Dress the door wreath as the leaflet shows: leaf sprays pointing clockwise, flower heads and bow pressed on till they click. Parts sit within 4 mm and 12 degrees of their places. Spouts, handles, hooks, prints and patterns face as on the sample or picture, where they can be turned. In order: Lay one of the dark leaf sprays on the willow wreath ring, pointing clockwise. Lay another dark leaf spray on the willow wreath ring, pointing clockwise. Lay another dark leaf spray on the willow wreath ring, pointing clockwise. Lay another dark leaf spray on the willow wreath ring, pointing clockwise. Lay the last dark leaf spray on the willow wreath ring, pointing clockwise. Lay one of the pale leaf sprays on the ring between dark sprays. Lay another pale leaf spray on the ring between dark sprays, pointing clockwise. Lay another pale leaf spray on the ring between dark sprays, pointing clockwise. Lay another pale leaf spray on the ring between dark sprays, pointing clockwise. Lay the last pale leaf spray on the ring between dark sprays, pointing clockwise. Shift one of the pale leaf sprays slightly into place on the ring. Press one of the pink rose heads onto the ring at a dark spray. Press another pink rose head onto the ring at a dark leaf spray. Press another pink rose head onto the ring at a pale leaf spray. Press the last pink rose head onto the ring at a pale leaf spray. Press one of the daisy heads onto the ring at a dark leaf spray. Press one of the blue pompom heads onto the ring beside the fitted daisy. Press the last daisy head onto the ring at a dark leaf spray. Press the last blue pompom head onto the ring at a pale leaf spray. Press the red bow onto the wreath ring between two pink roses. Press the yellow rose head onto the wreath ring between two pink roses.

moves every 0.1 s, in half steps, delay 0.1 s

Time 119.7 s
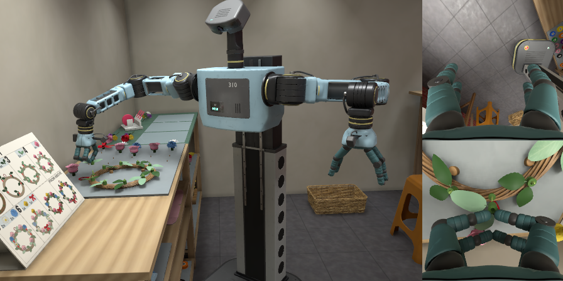C514 R367609602489599502488500401003t519490609i519510610m481507608r481493608e417537660 L598588481500600500421500562112t519566631i519434631m481434631r481566631e636541548

R498514509499532499500
R498522511499546499500
R499526513499548499500
R499526510500536500500r500502499
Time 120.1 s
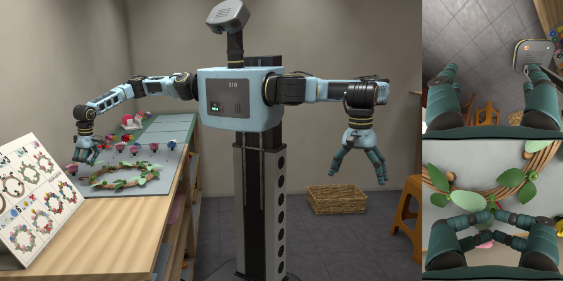C514 R366611603490599503471500404003t519490609i519510610m481507608r481493608e417537659 L598588481500600500421500562112t519566631i519434631m481434631r481566631e636541548

R499522507i500494495m500498498
R500520503i500495496m500498499
R501520501t500502499m500499499
R501522501
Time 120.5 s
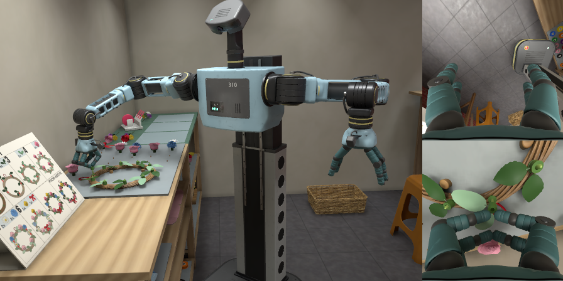C514 R366616604491599504460500409004t519490609i519510609m481507608r481494608e417538658 L598588481500600500421500562112t519566631i519434631m481434631r481566631e636541548

R501522501
R500518500r500501499
R500514500
R501510499499498501500e500504497
